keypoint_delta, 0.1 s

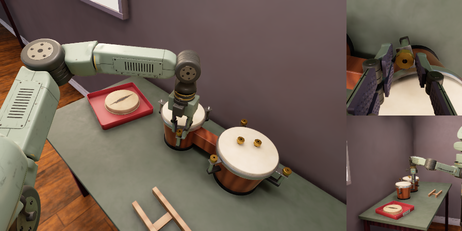R 59 519 494, 0 100 0, -90 0 44, 30. Base. Camera 697, 4 68 74, 100 -7 0

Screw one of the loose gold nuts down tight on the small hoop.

R500500500505499526495499476 B500500500
